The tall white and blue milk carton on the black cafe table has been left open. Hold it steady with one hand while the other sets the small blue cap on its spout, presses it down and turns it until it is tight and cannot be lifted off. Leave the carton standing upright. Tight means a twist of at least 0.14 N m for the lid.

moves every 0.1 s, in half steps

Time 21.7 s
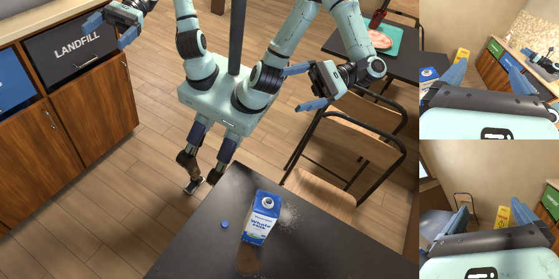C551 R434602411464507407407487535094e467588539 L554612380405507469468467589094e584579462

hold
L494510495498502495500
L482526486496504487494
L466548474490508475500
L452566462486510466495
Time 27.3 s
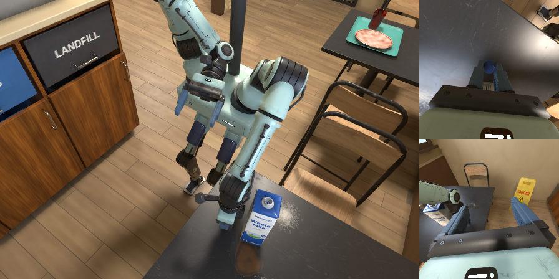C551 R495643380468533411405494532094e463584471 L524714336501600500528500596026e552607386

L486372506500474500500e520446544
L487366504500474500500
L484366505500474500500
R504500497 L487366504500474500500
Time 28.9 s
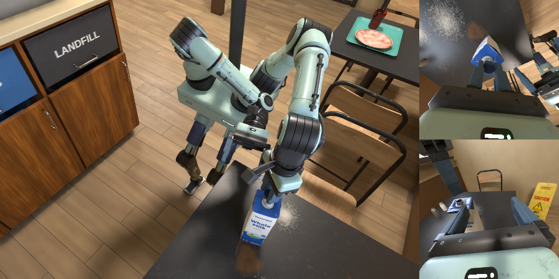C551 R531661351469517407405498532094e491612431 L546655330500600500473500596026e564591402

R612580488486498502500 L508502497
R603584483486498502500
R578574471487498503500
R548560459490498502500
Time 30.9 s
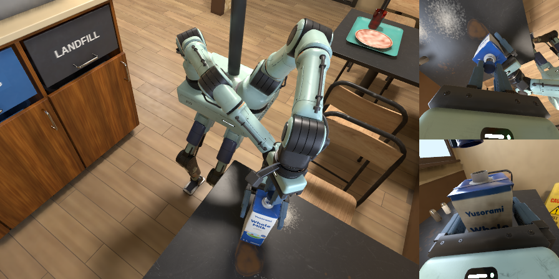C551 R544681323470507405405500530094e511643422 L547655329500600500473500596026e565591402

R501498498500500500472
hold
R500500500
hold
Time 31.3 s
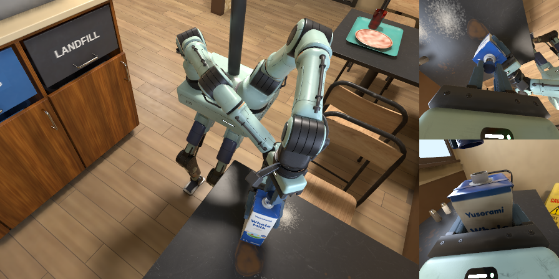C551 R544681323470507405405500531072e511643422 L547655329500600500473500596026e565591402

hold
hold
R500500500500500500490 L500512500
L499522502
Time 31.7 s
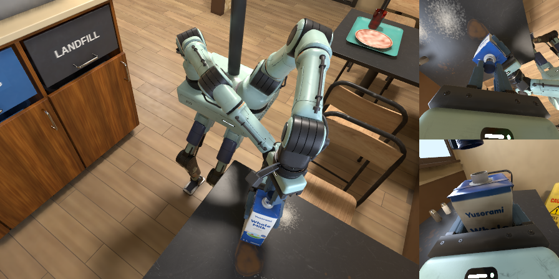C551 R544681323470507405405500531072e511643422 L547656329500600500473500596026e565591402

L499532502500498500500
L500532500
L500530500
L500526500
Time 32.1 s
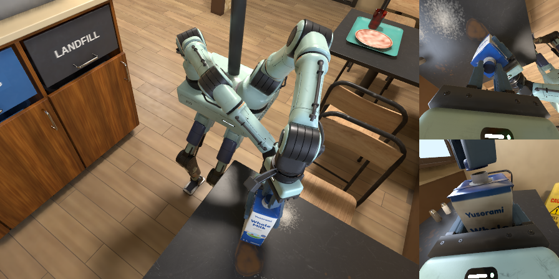C551 R544681323470507405405500531072e511643422 L547661329500600500472500596026e565592401

L500520500
L500516500
hold
hold
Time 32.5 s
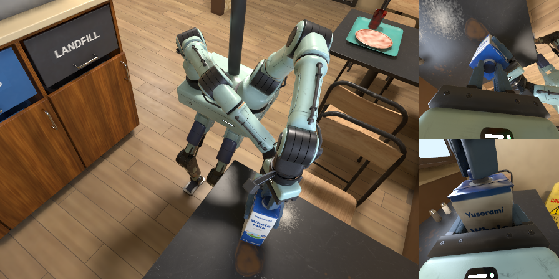C551 R544681323470507405405500530072e511643422 L547663330500600500472500596026e565592401

hold
L501506498500522500500
L501506498500550500500
L501506498500588500500
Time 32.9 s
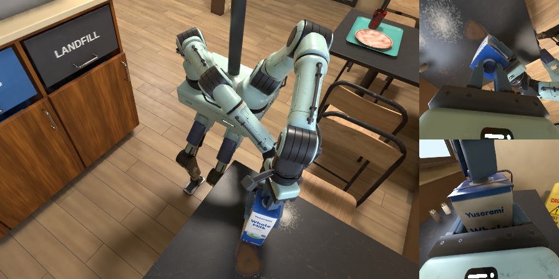C551 R544681323470507405405500530072e511643422 L547663330501600500486501599026e565592401

L501506498500618500500
L501506498500636500500
L501506498503646499500
L501506498503648499500
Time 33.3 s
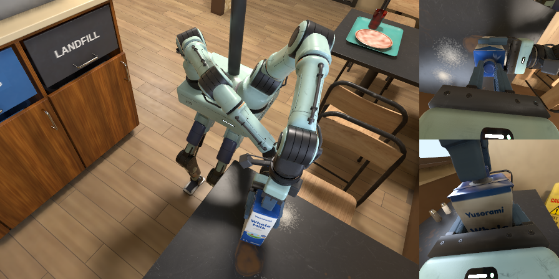C551 R544681323470507405405500531072e511643422 L547663329500600499556500583026e566592401

L501506498501648498500
L500506500501648498500
L500506500501648498500
L500506500501648498500
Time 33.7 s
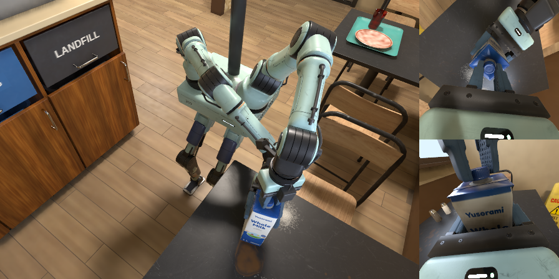C551 R544681323470507405405500531072e511643422 L547663329500600499599500516026e567592401

L500506500501648498500
L502506501501648498500
L502506501501648498500
L502506501501648498500
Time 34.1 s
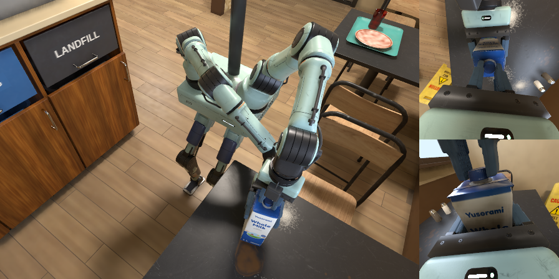C551 R544681323470507405405500531072e511643422 L546664329499600500579500439026e568593400

L502506501501648498500
L502506501499648497500
L502506501499648497500
L502504501499650497500
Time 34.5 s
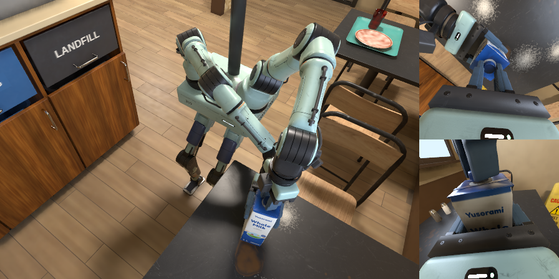C551 R544681323470507405405500531072e511643422 L546664330500600500509500400026e569593400

L503504499499650497500
L503504499499648497500
L503504499498648499500
L503504499498648499500e515504497
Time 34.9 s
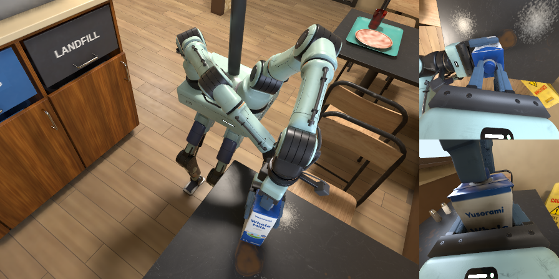C551 R544681323470507405405500531072e511643422 L546664330500600500433500426026e570594399

L503504499500644500500
L503504499500626500500
L503504499500600500500
L503502499498564499500
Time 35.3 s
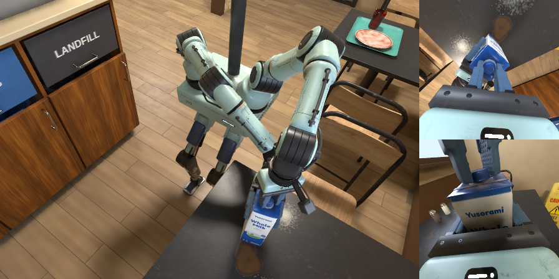C551 R544681323468507405405500532072e512644422 L547664330500600500402500482026e572594399

L501500498
L502498501500516500500
L502496501
hold
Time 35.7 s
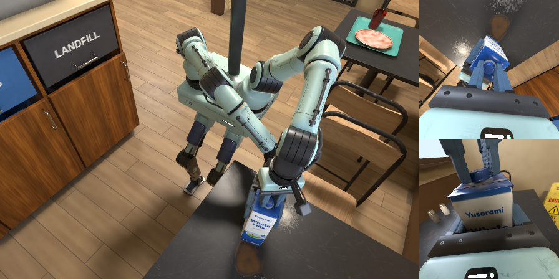C551 R544681323468507406405500533072e512644423 L547664329500600500401500490026e573594399

hold
L501496503501506498532
hold
hold
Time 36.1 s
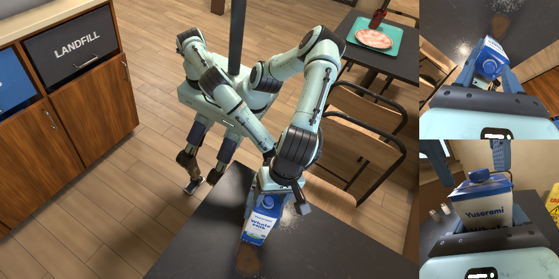C551 R544681323469507405405500531072e511643422 L547663330501600500400501492058e573594399

hold
R500500500500500500522 L498496499
L498476499
L498450499497500501500
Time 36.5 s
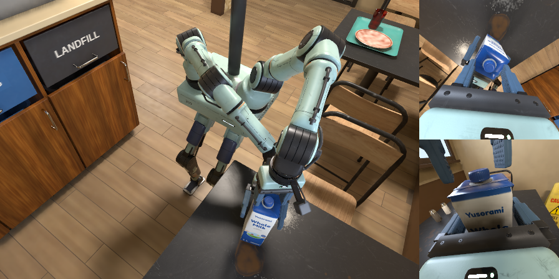C551 R544681323469507405405500531094e511643422 L547662330501600500400501492058e572594399

L501430503493496501500
R501500503 L501424507487490504500
R506500519 L502430510478484507500
R515498541 L501442512471480508500
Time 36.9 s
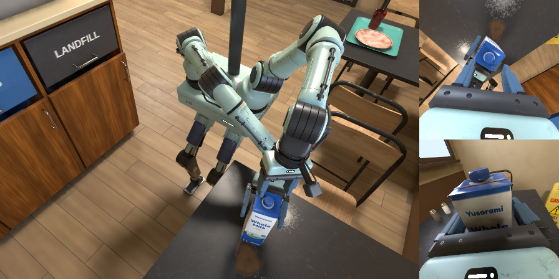C551 R544681324469507405405500531094e511643422 L547650331498600492401497487058e573590404

R526494572 L501448512466476509500
R533492598 L501448512464474509500
R535490615 L501446512463474510500
R537492620 L501446512466476509500
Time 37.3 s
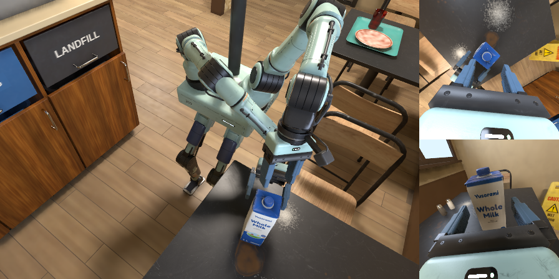C551 R549680339470507405405500530094e511637424 L547642332496596472404489475058e574583418

R534492608 L501452512469478509500
R528494589e520472515 L502460510474482507500
R518496557 L501474507482488504500
hold
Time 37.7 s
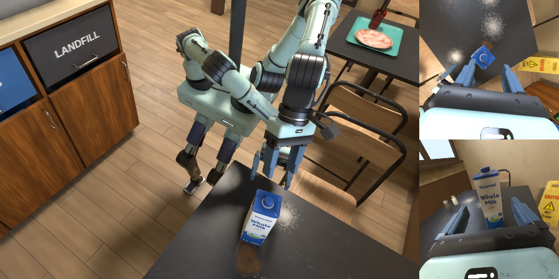C551 R554679353470507405405500530094e513631426 L547635334496591458407481468058e574579429

hold
hold
R500500500
hold
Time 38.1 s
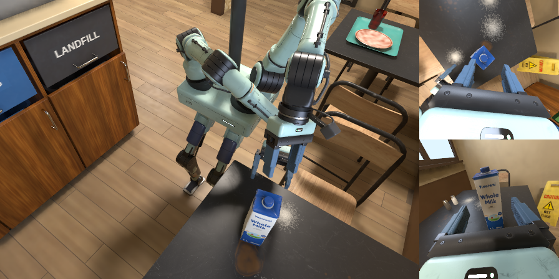C551 R554679353469507405405500531094e513631426 L547635334496590458407481467058e574579430

hold
hold
hold
hold
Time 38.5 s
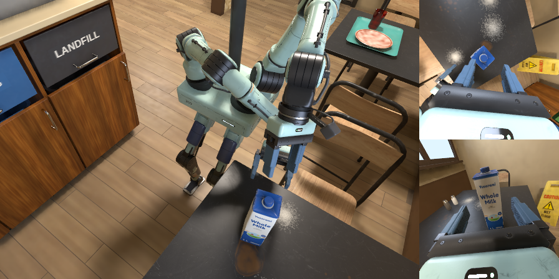C551 R554679353469507405405500531094e513631426 L547635334496591458407481467058e574579430

done
